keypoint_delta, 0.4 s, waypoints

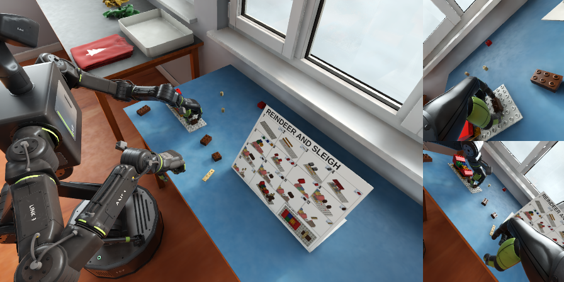R -156 730 491, 1 100 -1, 61 0 79, 22, tips 15 21 124, 15 72 125, 6 43 74, -10 40 66, -21 39 60. L -105 849 873, 0 100 0, -85 0 -53, 21, tips 15 -22 124, 15 -71 125, 7 -45 63, -10 -43 56, -22 -42 51. Base. Camera 875, -2 75 66, 100 2 0

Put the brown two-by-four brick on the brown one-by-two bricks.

R500500500497500497503500504t500501500i500499500m499500500r500500500l501500499 L500491500497501498504501503t500501500i500499500m500501509r500502508l501502506 B500500500
